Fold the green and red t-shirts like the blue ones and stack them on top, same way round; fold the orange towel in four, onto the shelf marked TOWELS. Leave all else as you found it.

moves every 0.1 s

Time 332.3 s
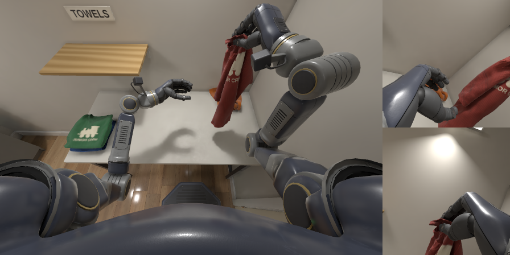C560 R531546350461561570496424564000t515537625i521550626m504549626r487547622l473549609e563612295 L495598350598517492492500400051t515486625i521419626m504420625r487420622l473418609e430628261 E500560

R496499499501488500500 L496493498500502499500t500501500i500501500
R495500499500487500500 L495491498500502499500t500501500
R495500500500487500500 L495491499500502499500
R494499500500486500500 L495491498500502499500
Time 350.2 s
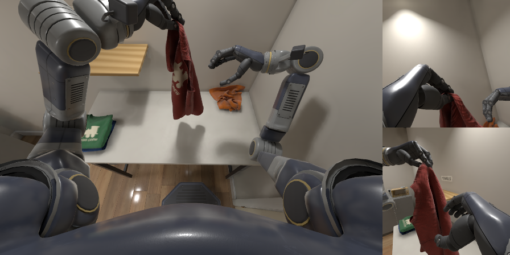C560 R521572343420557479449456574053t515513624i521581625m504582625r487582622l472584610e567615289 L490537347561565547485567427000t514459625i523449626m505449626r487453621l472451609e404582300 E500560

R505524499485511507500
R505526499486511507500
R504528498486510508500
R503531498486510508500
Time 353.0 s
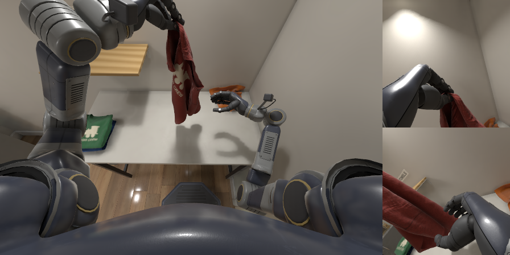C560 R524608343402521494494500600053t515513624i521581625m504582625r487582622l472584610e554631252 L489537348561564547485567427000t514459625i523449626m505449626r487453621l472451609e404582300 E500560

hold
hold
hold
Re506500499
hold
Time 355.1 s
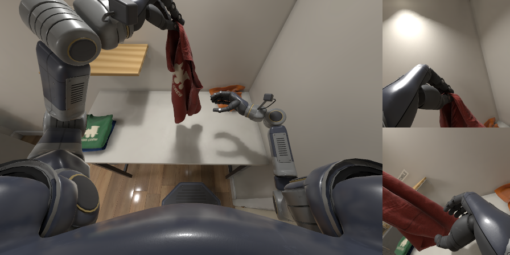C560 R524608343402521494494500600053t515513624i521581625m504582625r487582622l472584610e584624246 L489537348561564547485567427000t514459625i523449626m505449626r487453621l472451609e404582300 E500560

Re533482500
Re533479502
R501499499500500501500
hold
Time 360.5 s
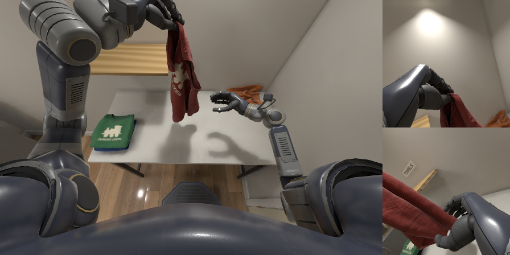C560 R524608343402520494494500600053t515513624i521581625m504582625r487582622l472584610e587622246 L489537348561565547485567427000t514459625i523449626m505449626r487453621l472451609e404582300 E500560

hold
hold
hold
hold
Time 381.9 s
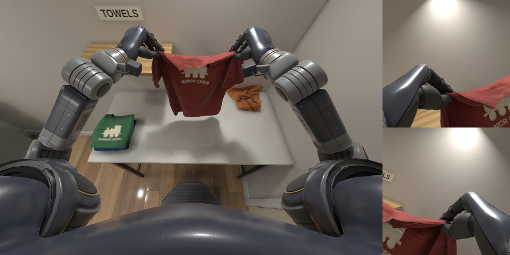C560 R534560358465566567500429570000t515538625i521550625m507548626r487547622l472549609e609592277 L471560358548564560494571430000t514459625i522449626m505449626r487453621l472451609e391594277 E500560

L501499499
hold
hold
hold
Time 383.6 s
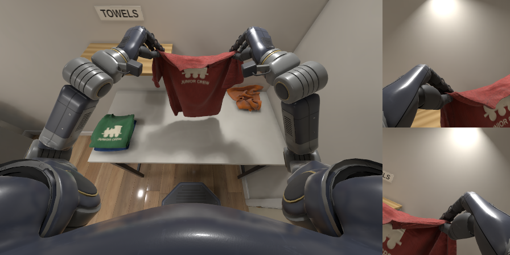C560 R534560358465566566500429571000t515538625i521550625m507548626r487547622l472549609e593608281 L472560358548564560494571430000t514459625i522449626m505449626r487453621l472451609e391595278 E500560

Re464520506
Re465517505
Re465514505
Re466512505
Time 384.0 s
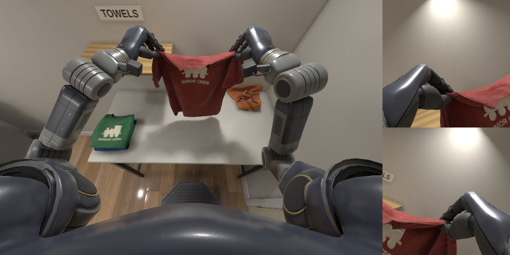C560 R534560358465566566500429571000t515538625i521550625m507548626r487547622l472549609e577616283 L472560358548564560494571430000t514459625i522449626m505449626r487453621l472451609e391594278 E500560

Re467509504
Re468507503
Re468505503
Re469504503
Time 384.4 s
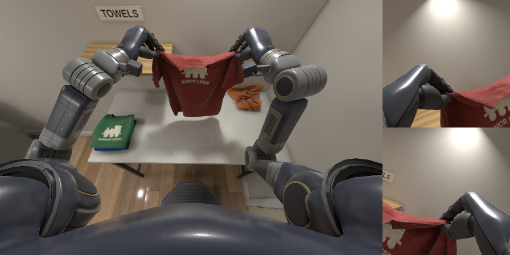C560 R534560358465566566499429571000t515538625i521550625m507548626r487547622l472549609e563619284 L472560358548564560494571430000t514459625i522449626m505449626r487453621l472451609e391594278 E500560

Re477502503
hold
hold
hold
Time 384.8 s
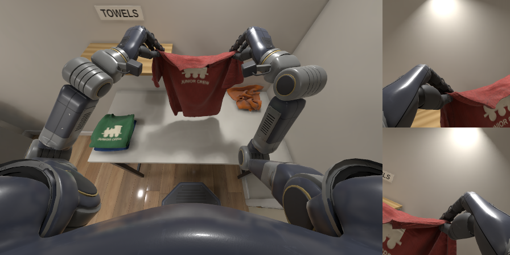C560 R534560358465566566499429571000t515538625i521550625m507548626r487547622l472549609e557620285 L472560358548564560494571430000t514459625i522449626m505449626r487453621l472451609e391594278 E500560

hold
hold
Le505505501
Le517518504
L501499498e528528506
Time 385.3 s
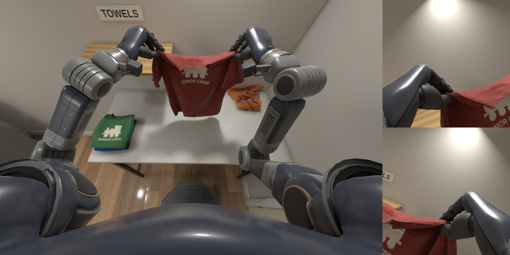C560 R534560358465566566500429570000t515538625i521550625m507548626r487547622l472549609e557620285 L472560358548564560494571430000t514459625i522449626m505449626r487453621l472451609e394598278 E500560

Le534530506
Le535527506
Le535524506
Le535521505
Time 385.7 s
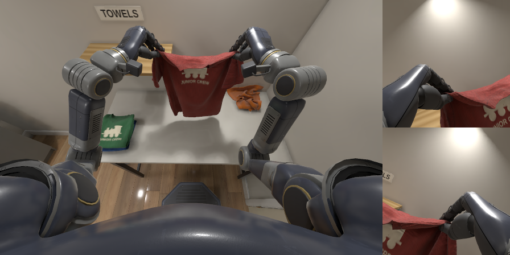C560 R534560358465566566500429570000t515538625i521550625m507548626r487547622l472549609e557620285 L472560358548564560494571429000t514459625i522449626m505449626r487453621l472451609e409610281 E500560

L500499499e535517505
Le534514504
Le534512504
Le533510503
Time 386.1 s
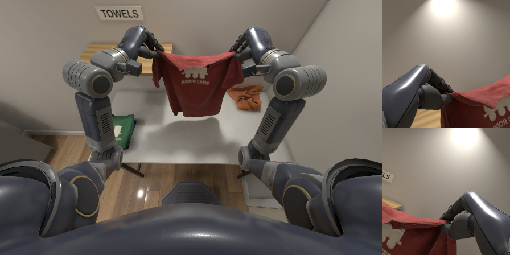C560 R534560358465566566500429570000t515538625i521550625m507548626r487547622l472549609e557620285 L472560358548564560494571429000t514459625i522449626m505449626r487453621l472451609e424617283 E500560

Le532508503
Le531506503
Le525504502
hold
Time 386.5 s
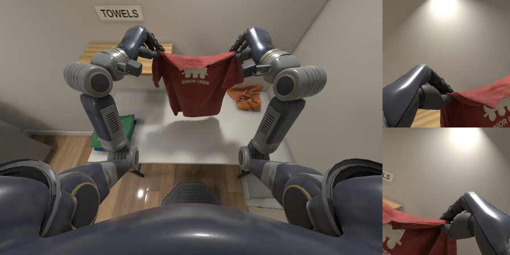C560 R534560358465566566500429570000t515538625i521550625m507548626r487547622l472549609e557620285 L472560358548564560494571429000t514459625i522449626m505449626r487453621l472451609e437619284 E500560

hold
hold
hold
B499498500
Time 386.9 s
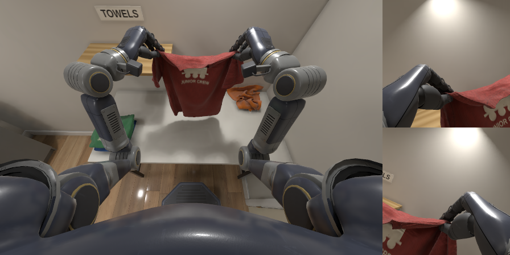C560 R534560358465566566500429570000t515538625i521550625m507548626r487547622l472549609e557620285 L472560358548564560494571429000t514459625i522449626m505449626r487453621l472451609e437619284 E500560

B492491500
B481480500
B471470500
B465464499
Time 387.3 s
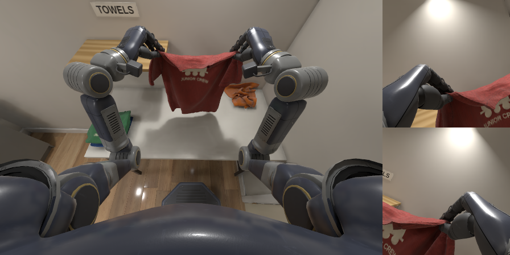C561 R534560357466566566499429571000t515538625i521550625m507548626r487547622l472549609e557620285 L472560357548564560494571429000t514459625i522449626m505449626r487453621l472451609e437619285 E500560

B464463499
B469467499
B478476500
B489488500
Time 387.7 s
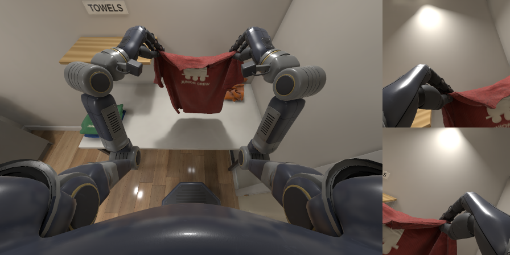C560 R533560359465566567500429570000t515538625i521550625m507548626r487547622l472549609e555620287 L471560358547564561494571430000t514459625i522449626m505449626r487453621l472451609e434619286 E500560

hold
hold
L497501500
hold
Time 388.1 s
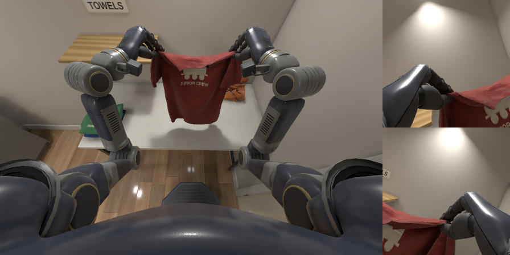C560 R534561358466567566499429571000t515538625i521550625m507548626r487547622l472549609e558620284 L472561358548564560495570429000t514459625i522449626m505449626r487453621l472451609e438619283 E500560

hold
hold
hold
R499500500
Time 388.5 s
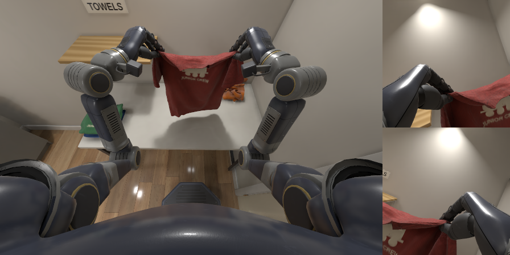C560 R534560358465566567500429570000t515538625i521550625m507548626r487547622l472549609e557620285 L472560358547564560494571429000t514459625i522449626m505449626r487453621l472451609e437619284 E500560

hold
hold
hold
hold
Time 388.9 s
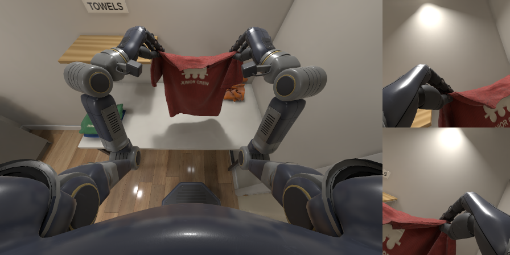C560 R534560358465566566500429570000t515538625i521550625m507548626r487547622l472549609e557620285 L472560358548564560494571429000t514459625i522449626m505449626r487453621l472451609e437619284 E500560

hold
hold
hold
hold
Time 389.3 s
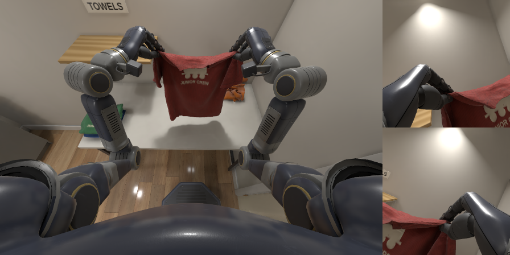C560 R534561358465566566500429570000t515538625i521550625m507548626r487547622l472549609e557620285 L472560358548564560494571429000t514459625i522449626m505449626r487453621l472451609e437619284 E500560

hold
hold
hold
hold
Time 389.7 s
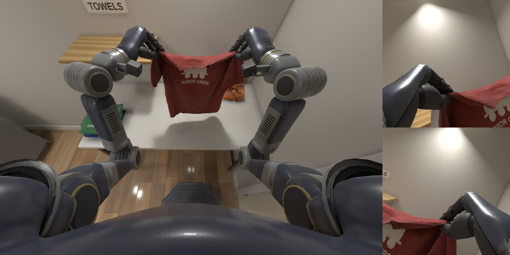C560 R534561358465566566500429570000t515538625i521550625m507548626r487547622l472549609e557620285 L472560358548564560494571429000t514459625i522449626m505449626r487453621l472451609e437619284 E500560

hold
hold
hold
hold
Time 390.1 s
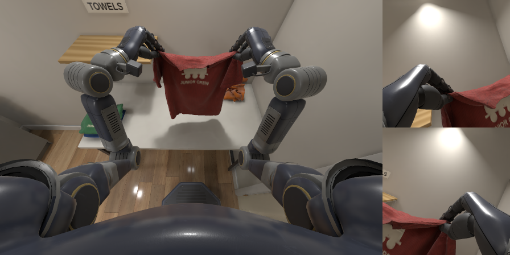C560 R534560358465566566500429570000t515538625i521550625m507548626r487547622l472549609e557620285 L472560358548564560494571429000t514459625i522449626m505449626r487453621l472451609e437619284 E500560

hold
hold
hold
hold
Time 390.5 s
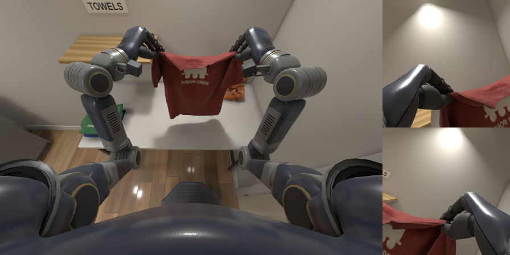C560 R534561358465566566500429570000t515538625i521550625m507548626r487547622l472549609e557620285 L472560358548564560494571429000t514459625i522449626m505449626r487453621l472451609e437619284 E500560

hold
hold
hold
hold
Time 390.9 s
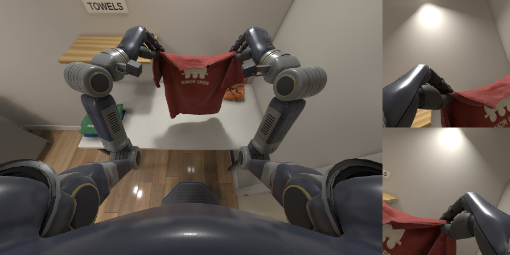C560 R534561358465566566500429570000t515538625i521550625m507548626r487547622l472549609e557620285 L472560358548564560494571429000t514459625i522449626m505449626r487453621l472451609e437619284 E500560

hold
hold
hold
hold
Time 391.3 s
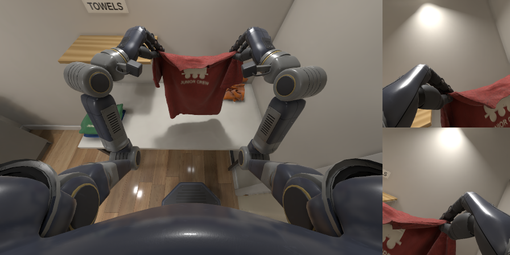C560 R534561358465566566500429570000t515538625i521550625m507548626r487547622l472549609e557620285 L472560358548564560494571429000t514459625i522449626m505449626r487453621l472451609e437619284 E500560

hold
hold
hold
hold
hold
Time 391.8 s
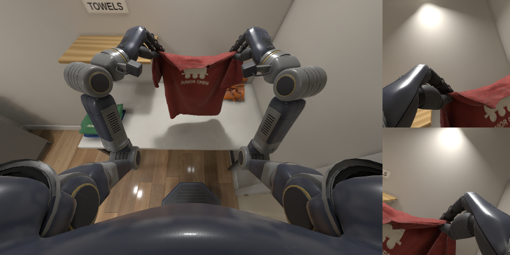C560 R534561358465566566500429570000t515538625i521550625m507548626r487547622l472549609e557620285 L472560358548564560494571429000t514459625i522449626m505449626r487453621l472451609e437619284 E500560

R500499499
R500499501 L500499500
R500499502 L500499502500499501500
R500500505500499500500 L500500505
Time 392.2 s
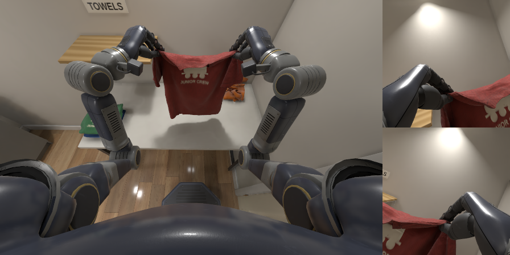C560 R534560359465566566499429570000t515538625i521550625m507548626r487547622l472549609e557620285 L472560359547564561494571429000t514459625i522449626m505449626r487453621l472451609e437619284 E500560

R500500507 L501500508500499501500
R500500511 L501500511
R500500514 L500499514501499501500
R500499518500499500500 L500500518501498501500
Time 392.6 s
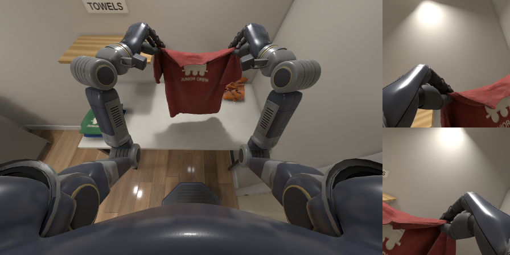C560 R534561364465566566499429571000t515538625i521550625m507548626r487547622l472549609e557619287 L472560364545565561494571430000t514459625i522449626m505449626r487453621l472451609e437618286 E500560

R500500522 L500500521
R501500526 L500500525500499500500
R501500529 L500500529500499500500
R500500532501499500500 L500500532500498501500
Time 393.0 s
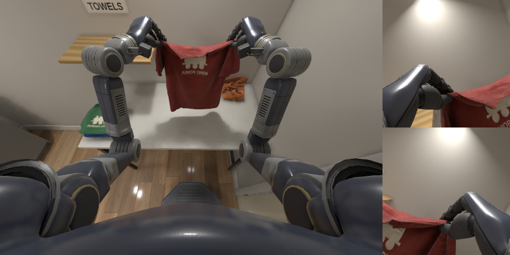C560 R534561377464567565498430571000t515538625i521550625m507548626r487547622l472549609e558616291 L472561377543565562495570429000t514459625i522449626m505449626r487453621l472451609e438615290 E500560

R500501534 L500501534
R500501536 L501501536
R500500537 L500500538501499501500
R500500538 L500500538501498501500
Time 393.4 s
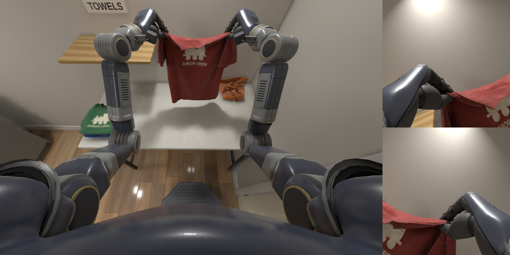C560 R534562394463566565497429571000t515538625i521550625m507548626r487547622l472549609e558611296 L472562394541566563495570429000t514459625i522449626m505449626r487453621l472451609e438609296 E500560

R501500538500499500500 L500500537
R501500537 L500500536
R501500535 L500500535501498501500
R500500532501500500500 L500500533
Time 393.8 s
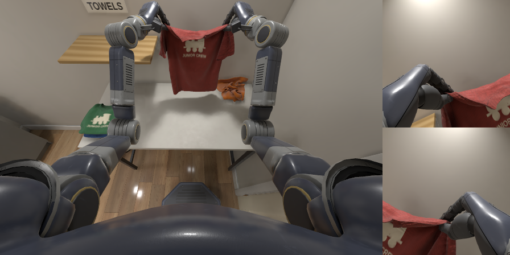C560 R534562408463567564497430571000t515538625i521550625m507548626r487547622l472549609e558603303 L472562408540566563496570429000t514459625i522449626m505449626r487453621l472451609e439602303 E500560

R501499530 L501500530
R501499526 L500500526500499500500
R500500523 L500499522500498501500
R500500519501499500500 L500499518501498501500
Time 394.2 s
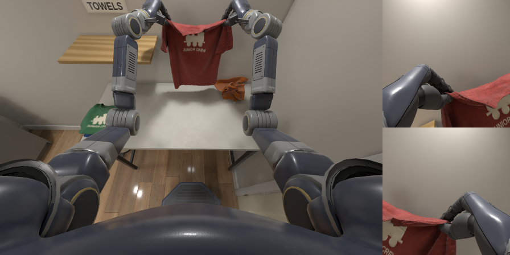C560 R534563422462567564496429571000t515538625i521550625m507548626r487547622l472549609e558595308 L472563421538567564496570429000t514459625i522449626m505449626r487453621l472451609e440594308 E500560

R500499515 L500499515
R501499511 L500499511
R500499508 L500499508
R499499505500500500500 L500499505
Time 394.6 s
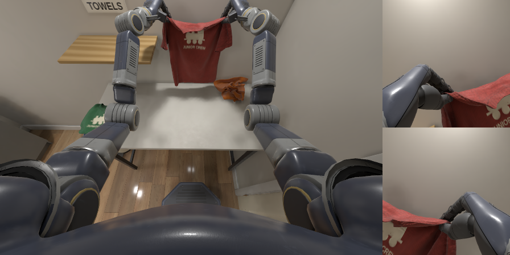C560 R534563427462566564496429570000t515538625i521550625m507548626r487547622l472549609e558591311 L472563427538566565497571429000t514459625i522449626m505449626r487453621l472451609e441590310 E500560

R499499502 L500499502
R500499500 L500499500
hold
hold
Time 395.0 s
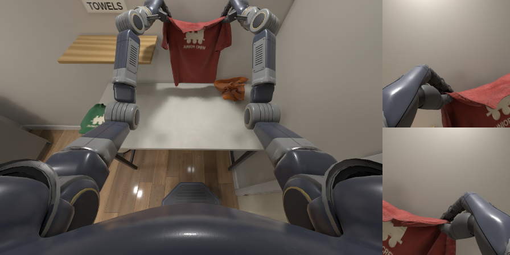C560 R534563428462566564496429571000t515538625i521550625m507548626r487547622l472549609e558590312 L472563428538566565497571429000t514459625i522449626m505449626r487453621l472451609e441589311 E500560

hold
hold
hold
hold
hold
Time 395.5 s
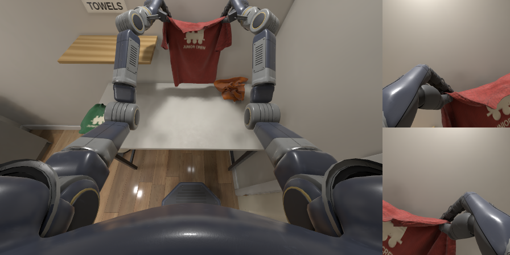C560 R534563428462566564496429571000t515538625i521550625m507548626r487547622l472549609e558590312 L472563428538566565497571429000t514459625i522449626m505449626r487453621l472451609e441589311 E500560

hold
R500502497 L500502498
R500506496 L500506496
R500512494 L500512493
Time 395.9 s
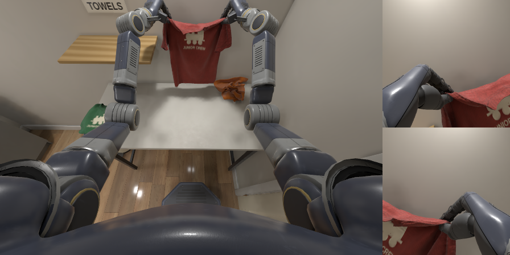C560 R534564428462566564496429571000t515538625i521550625m507548626r487547622l472549609e558591311 L472564427538566565497571429000t514459625i522449626m505449626r487453621l472451609e441590310 E500560

R500517491 L500517491
R499520488 L500521489
R499522486 L500522486
R500522483 L500521483
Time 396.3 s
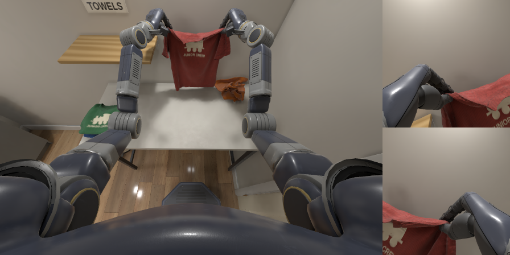C560 R534573423462566564496429570000t515538625i521550625m507548626r487547622l472549609e557599306 L472573423537566565497571429000t514459625i522449626m505449626r487453621l472451609e441598306 E500560

R500521481 L500520481
R500519480 L500520479
R500519479 L500519478
R500518477 L500518478
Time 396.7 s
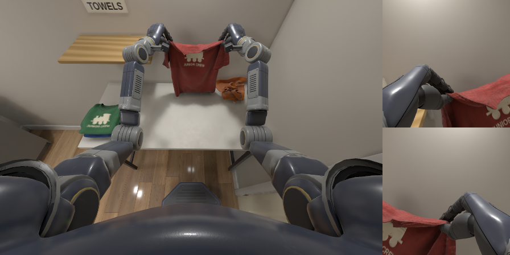C560 R534582415462566565496429570000t515538625i521550625m507548626r487547622l472549609e557608298 L472582415537566565497571429000t514459625i522449626m505449626r487453621l472451609e441608298 E500560

R500518476 L500518477
R500518476 L500518476
R500518476 L500518476
R500517476 L500518476
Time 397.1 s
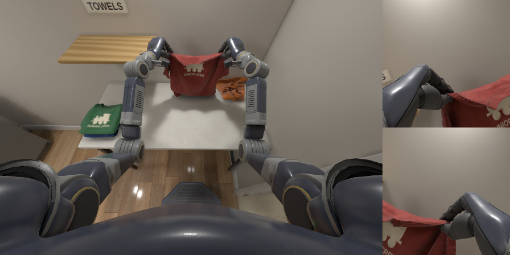C560 R534590405462566565496429570000t515538625i521550625m507548626r487547622l472549609e557617289 L472590405537566565497571429000t514459625i522449626m505449626r487453621l472451609e441617288 E500560

R499517477 L500518476
R499518477 L500518477
R500519478 L500518478
R500518478 L500518478
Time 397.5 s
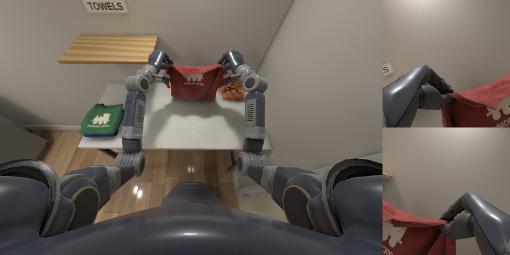C560 R534598396462566565496429570000t515538625i521550625m507548626r487547622l472549609e556623278 L472598395538566565497571430000t514459625i522449626m505449626r487453621l472451609e441623278 E500560

R500518478 L500518478
R500518478 L500518478
R500518478 L500518477
R500518477 L500518477
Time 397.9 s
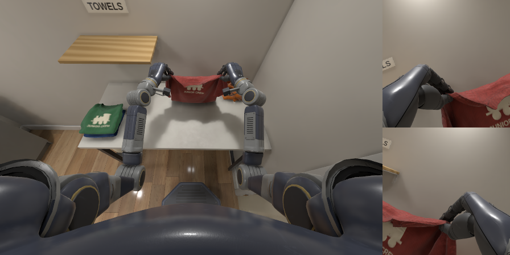C560 R534607387462566564496429570000t515538625i521550625m507548626r487547622l472549609e555628267 L472607386537566565497571429000t514459625i522449626m505449626r487453621l472451609e442628267 E500560

R500518477 L500518478
R500518478 L500518478
R499519478 L500518478
R499518478 L500518478
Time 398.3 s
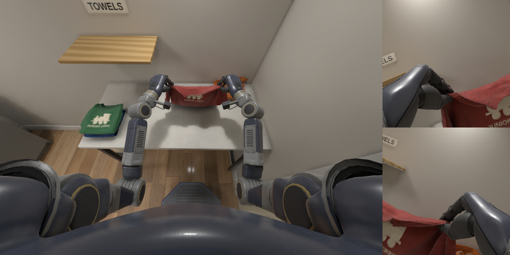C560 R535614378462566564496429570000t515538625i521550625m507548626r487547622l472549609e554631255 L472614378537566565497571430000t514459625i522449626m505449626r487453621l472451609e443631255 E500560

R500518478 L500519478
R500519478 L500519478
R500519478 L500519478
R500519478 L500519478
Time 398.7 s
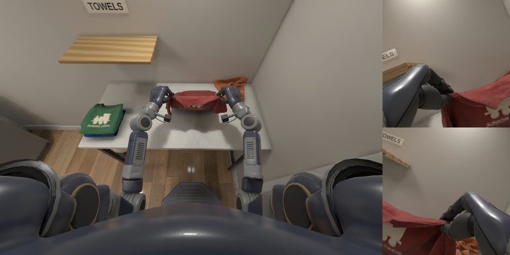C560 R534623368462566564496429570000t515538625i521550625m507548626r487547622l472549609e552631244 L472623368538566565497571429000t514459625i522449626m505449626r487453621l472451609e446631243 E500560

R501519479 L500519479
R500519479 L500519479
R500519479 L500519479
R500519479 L500519479
